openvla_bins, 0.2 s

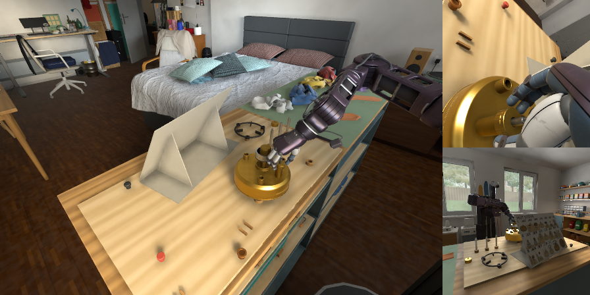R 184 50 668, -5 68 73, -96 18 -23, 34, tips 12 16 105, 20 63 106, 5 62 106, -8 33 53, -18 33 47. Base. Camera 573, -1 -82 -58

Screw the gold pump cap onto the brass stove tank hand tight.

129 128 129 127 75 88 107 128 128 128 128 128 128 128 128 128 128 128 129 128 128 129 128 128 128
